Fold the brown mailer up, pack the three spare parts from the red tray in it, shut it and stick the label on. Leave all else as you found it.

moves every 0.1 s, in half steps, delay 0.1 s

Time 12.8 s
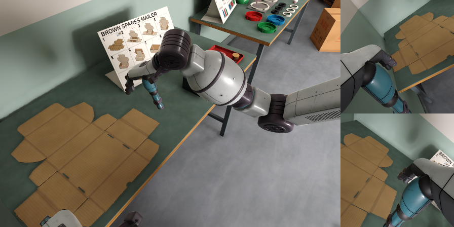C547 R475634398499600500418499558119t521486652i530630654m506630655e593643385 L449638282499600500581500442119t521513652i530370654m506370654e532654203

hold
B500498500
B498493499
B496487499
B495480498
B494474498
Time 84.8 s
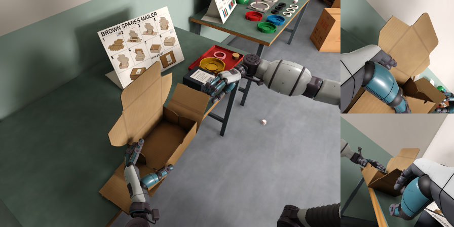C547 R544670434439569460443427462040t521528653i530588654m506588654e682647406 L485668357553514583578530445119t522510651i530372654m506369655e574661246

R457498476 L499524502t498498500
R480500491 Lt497498501m493507501
Lt498498501m492507501
Lt502498501m491508501
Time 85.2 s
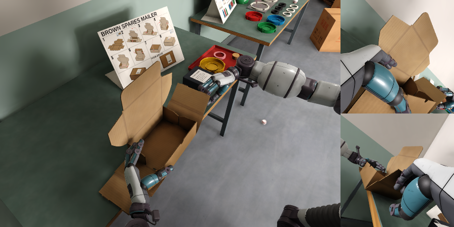C547 R537670429440570461442428462040t521528653i530588654m506588654e676648405 L485668357553514583578531445119t522510651i530372654m508368654e574661245

Lt497497500
Lt497498500m490509501
Lt499499500
Lt497498500
R498502499 Lt498498500m489509501
Lt497498500
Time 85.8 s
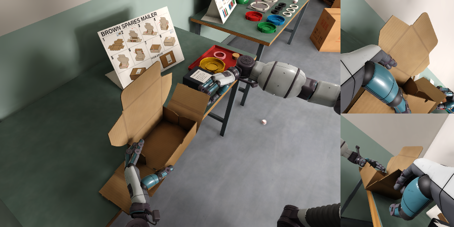C547 R537670429440569461442428462040t521528653i530588654m506588654e677648405 L485668357553514583578531445119t521510651i530372654m508369654e574661246

hold
L497520501t500498500
Lm489509501
Lt503498501
Lt497497501m489509502
Lt499497501
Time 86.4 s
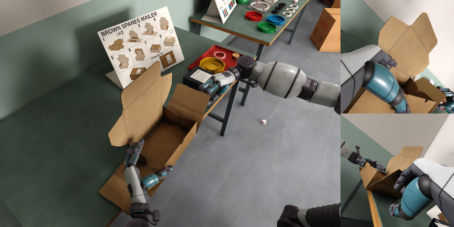C547 R537670429440569461442428462040t521528653i530588654m506588654e677648405 L485668357553514584577532445119t522511651i530372654m507369654e574661246

Lt496497501
R494498500t500498500i500502500m500502500 Lt498497500m489510501
R475480486497496501500t500495500i500505500m500505500 Lt500498500
R453460470497492503500t500498500i500502500m500502500 Lt498497500
R436454456497488503500t501496500i500504500m500504500
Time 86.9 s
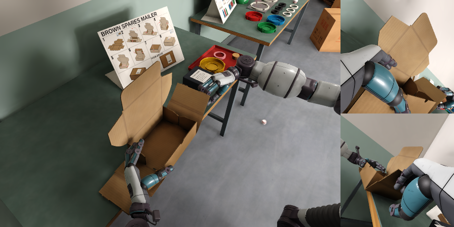C547 R536668428440569460442428462044t521526653i530590654m506590654e676648405 L485668357553515584577532445119t521511651i530372654m506369654e574661246

R429464452499486504500t501498500i500501500m500502500 Lt499497501
R427480458497488501500t500495500i500505500m500505500 Lt503498501
R424490469498490499500t500498500i500503500m500501500 Lt500497501
R424496480500490500500t500496500i500506500m500504500e427494517 Lt497497501
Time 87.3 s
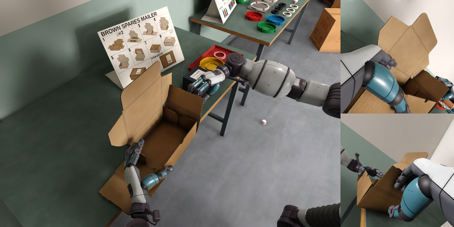C547 R524661419442567454448426458051t521522653i530593654m506594654e664649407 L485668357553514584577532446119t521511651i530372654m506370654e574661246

R427498479500490500500t500499500i500504500m500501500 Lt497497501
R442502477503488497500t500495500i500508500m500505500 Lt500497500
R457506471506484494500t500499501i500506501m500501500 Lt503497501
R465508470509482492500t500497500i500508500m500502500 Lt497497500m489510501
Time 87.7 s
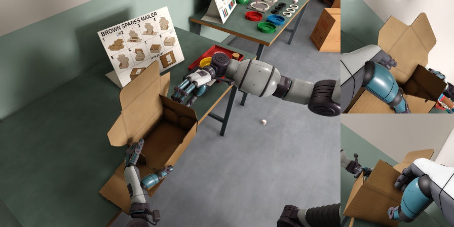C547 R511660414446567450451426454057t521519653i530596654m506597654e650647410 L485668357553515584577532446119t521511651i530372654m506370654e574661246

R469512471509484492500t500499500 Lt499498500
R474512477512484489500i500505500 Lt497497500
R480514485515484486500t500501500i500500501m500499500 Lt499497501
R480514489518486485500t500503500i500498500 Lt503498501
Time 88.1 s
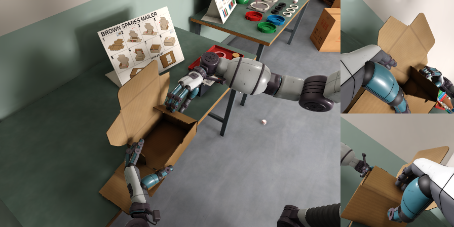C547 R506661408455573448453431444063t521517653i530603654m506598654e641644413 L485668357553514584577533446119t521511650i530372654m506370654e574661246

R482516490518486483500t501509500i500493500m500499500 Lt498497501
R485514489523488482500t501517498i500489499m500496500 Lt499497501
R486512491525492481500t501519497i500488499m500494499 Lt497497501
R490514493527496481500t501518496i500488498m500493499
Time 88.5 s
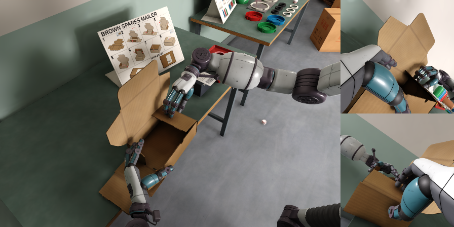C547 R503663406468583454453444432051t522525653i530597654m506596653e634639418 L485668357553514584577533446119t521511651i530372654m505369654e574661246

R488514492525496481500t499495501i500502501m500501501 Lt498497501
R488514492524496483500t500499501i500500501m500501501 Lt499497501
R488518490522498484500 Lt504498501m490510502
R492520493522500484500t500503500 Lt498497500
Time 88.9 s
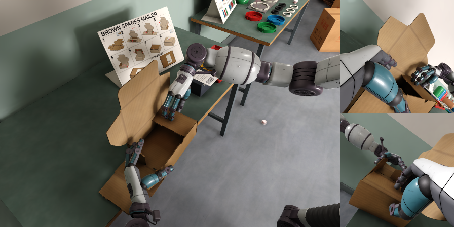C547 R503665406480593470449464422046t522526653i530592655m505595654e631635423 L485668357553515584577533445119t521511651i530372654m505369654e574661246

R493520496521500486500 Lt498497500
R494520498516500488500t500505500i500497500m500497500 Lt496497500m491511501
R496526499511500491500 Lt500498500
R496526501508500494500t500505500 Lt503498501
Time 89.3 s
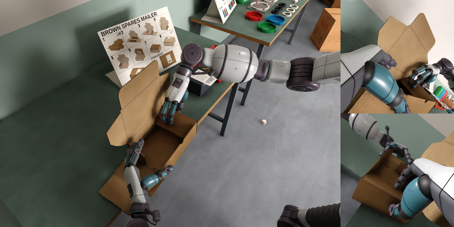C547 R502669405489598483447480418045t522527653i530590655m505594654e628632426 L485668357553515584577533446119t521511651i530372654m505369655e574661246

R496526499508500494500t500505499i500497500m500498500 Lt498497501
R496528501506500496500t500506499m500498500
R496530501503500497500i500496500m500498500 Lt502497501
R497534501503500497500t501507499i500496499m500498500 Lt497496501
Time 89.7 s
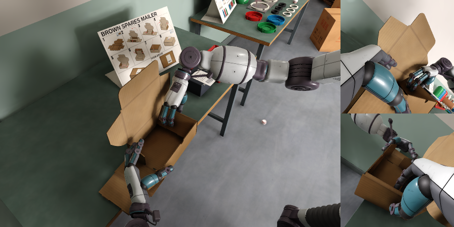C547 R502673405492599488446486417040t521529653i529588655m506591654e627631426 L485668357553514584577533446119t521512651i530372654m505369654e574661246

R498530499503500497500t501508499i500496499m500498500 Lt497497500
R497522501503502497500t501509499i500496499m500497500 Lt497497501m491511502
R497512503503502497500t501509498i500496499 L500516500t499497501
R496508505505504497500t501510498i500495499m500497499 L503484499t504498501
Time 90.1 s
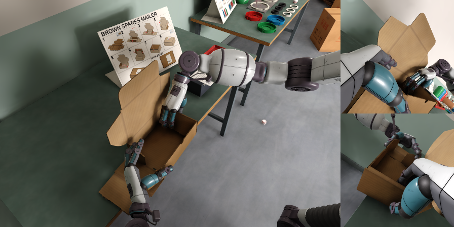C547 R503677406494599491446489417034t522532653i529585654m506588654e626632425 L485668357553515584577532446119t521511651i530372654m505369654e574661246

R496508505t501510498i500495499 L513448498492502485500t498497500
R499506504503504499500i500495499m500498499 L544434506491502482500
R501502504503504499500t500507499i500494500m500497500 L577438514490502480500t499500500m502498499
R505502504503502497500t500506499i500493499 L599456532485504474500t500503501m506492499
